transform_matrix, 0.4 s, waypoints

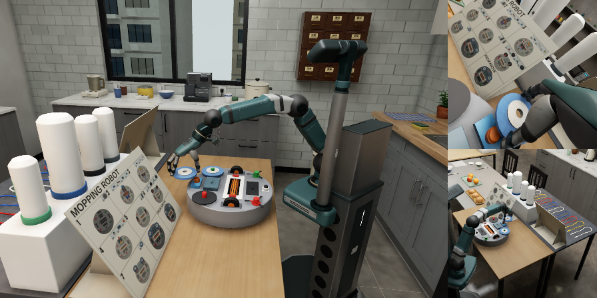R 277 626 996, 1 1 -100, 35 94 1, 90, tips 15 -4 125, 24 101 126, 6 100 125. Base. Camera -623 1101 1495, 75 -55 -37, -59 -81 2
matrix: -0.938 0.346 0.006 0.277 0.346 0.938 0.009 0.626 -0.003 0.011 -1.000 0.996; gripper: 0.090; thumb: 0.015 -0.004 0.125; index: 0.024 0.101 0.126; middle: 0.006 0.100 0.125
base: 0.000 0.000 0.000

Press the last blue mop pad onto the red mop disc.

matrix: -0.979 0.206 0.004 0.174 0.206 0.978 0.013 0.627 -0.001 0.013 -1.000 0.999; gripper: 0.075; thumb: 0.015 0.021 0.127; index: 0.023 0.091 0.128; middle: 0.007 0.086 0.126
